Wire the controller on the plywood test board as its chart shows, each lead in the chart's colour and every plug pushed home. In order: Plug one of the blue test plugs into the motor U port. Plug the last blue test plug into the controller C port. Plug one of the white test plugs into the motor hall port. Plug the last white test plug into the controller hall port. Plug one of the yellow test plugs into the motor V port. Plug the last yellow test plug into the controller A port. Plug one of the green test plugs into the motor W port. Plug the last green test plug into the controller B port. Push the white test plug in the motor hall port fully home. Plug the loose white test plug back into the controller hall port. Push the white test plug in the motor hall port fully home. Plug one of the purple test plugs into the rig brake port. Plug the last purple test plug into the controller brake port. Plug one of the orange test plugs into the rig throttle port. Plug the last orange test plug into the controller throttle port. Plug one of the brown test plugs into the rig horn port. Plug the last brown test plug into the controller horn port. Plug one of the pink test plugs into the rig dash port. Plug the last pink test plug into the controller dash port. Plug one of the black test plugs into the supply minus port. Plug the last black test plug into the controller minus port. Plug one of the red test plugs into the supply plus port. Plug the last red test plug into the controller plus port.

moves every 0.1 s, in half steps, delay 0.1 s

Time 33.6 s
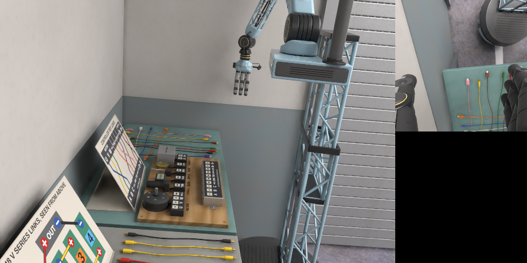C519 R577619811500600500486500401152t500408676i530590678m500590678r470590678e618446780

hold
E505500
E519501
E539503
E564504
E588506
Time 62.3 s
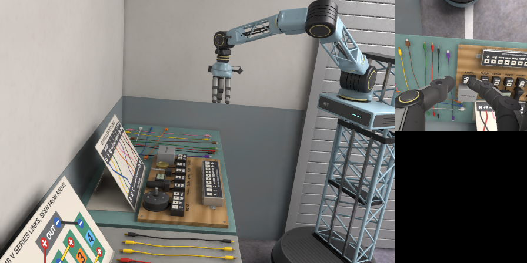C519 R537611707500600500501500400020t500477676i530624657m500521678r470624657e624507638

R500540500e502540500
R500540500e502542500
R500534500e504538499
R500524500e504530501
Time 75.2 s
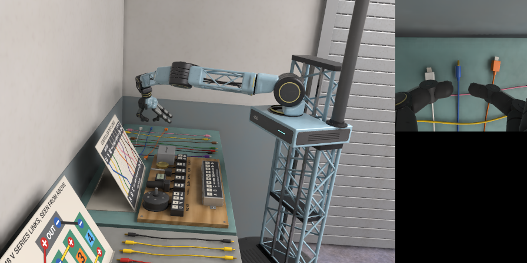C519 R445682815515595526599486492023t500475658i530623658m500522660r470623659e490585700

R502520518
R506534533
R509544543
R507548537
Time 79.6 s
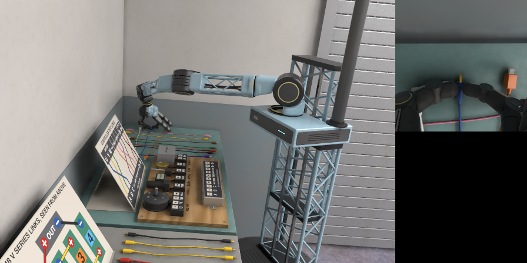C519 R446696821515595527599486492006t500483658i530617663m500512660r470616664e493596708

Ri500495504
Ri500499500r500496502
hold
R500496500
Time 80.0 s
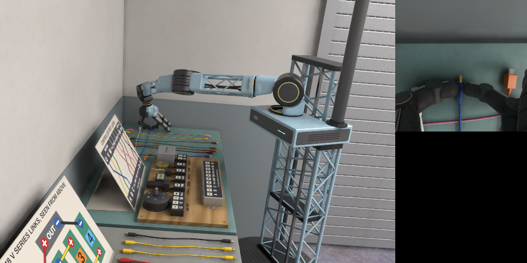C519 R446696821515595527599486492006t500483658i530613667m500512660r470613667e493596708

R500488500i500504497r500497502
R500478500
R500472500
R500478500
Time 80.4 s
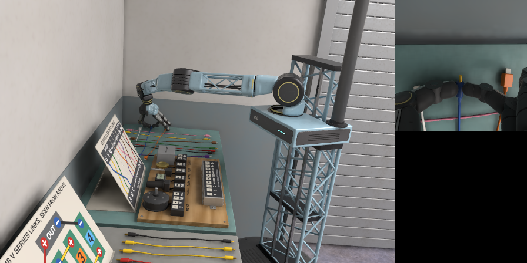C519 R446693821515595527599486492005t500483658i530610669m500512660r470608669e493594708

hold
hold
hold
hold
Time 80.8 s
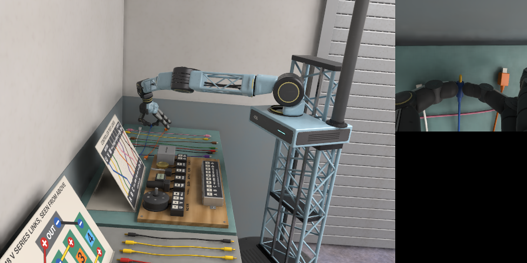C519 R446692821515595527599486492005t500483658i530611668m500512660r470607670e492593707

hold
R502498500
hold
hold
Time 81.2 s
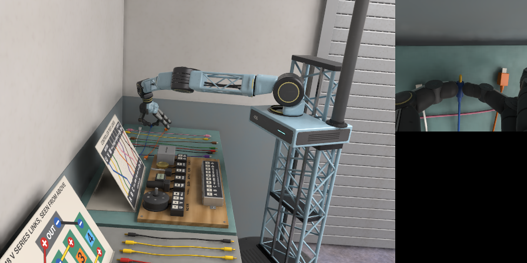C519 R446691821515595527599486492005t500483658i530611668m500512660r470607670e492593707

R500500500
hold
hold
hold
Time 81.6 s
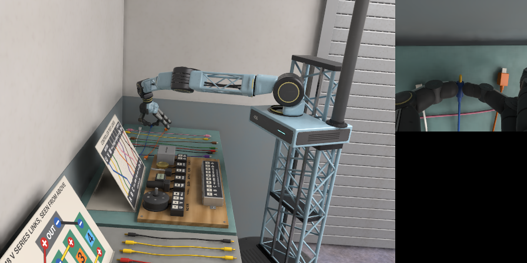C519 R446691822515595527599486492005t500483658i530611668m500512660r470607670e492593707

R501478498498502500500t500503499i500504497m500495498
R502452493495506503500t500504498i500502499m500494497r500495503
R505422480489514507500i500499500m500493496r500493504
R511404468482522511500i500498501r500493504
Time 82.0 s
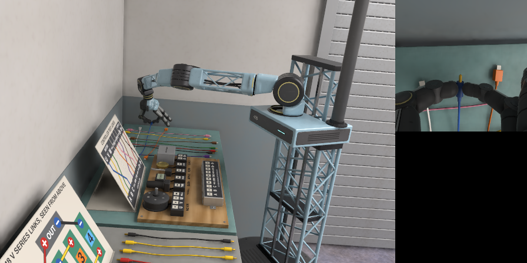C519 R446685820514596524599488489005t500483658i530612668m500512660r470605671e492589707

R513388460477528514500t500505497i500497502m500492496r500494503
R514378457473532517500t500506497i500493504m500491496r500495502
R514372455471534517500t500507496i500494504m500490494r500496502
R515370453471534518500t500508496m500488494r500497501
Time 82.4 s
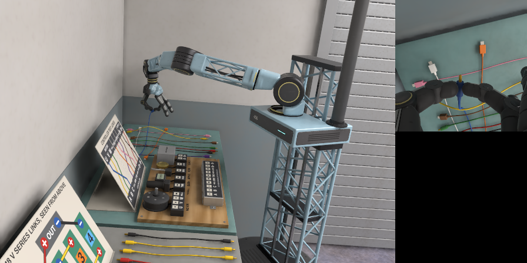C519 R449661811506600506595496469005t500483658i530606671m500512660r470598675e493569704

R514372451473532517500t500509495i500496502m500487492r500498501
R514376447473532517500i500499500m500486492r500498501
R509382436477534516500i500499500
R506388424481536513500i500498501
